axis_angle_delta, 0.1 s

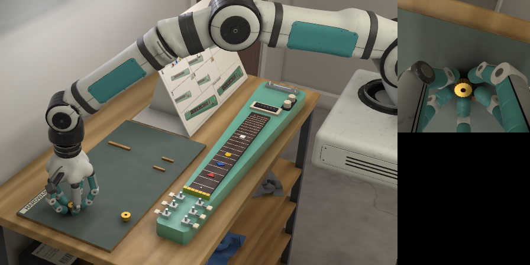R 677 322 29, 0 0 -100, 76 -65 0, 29, tips 0 -22 146, 21 -7 146, 13 18 146, -13 18 146, -21 -7 146. Base. Camera -56 1243 976, 35 -77 -54, -90 -44 4

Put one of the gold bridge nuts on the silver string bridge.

position: 0.0 0.0 0.0; gripper: 2.5; thumb: 0.0 0.3 0.0; index: -0.3 0.1 0.0; middle: -0.1 -0.2 0.0; ring: 0.2 -0.2 0.0; little: 0.3 0.1 0.0
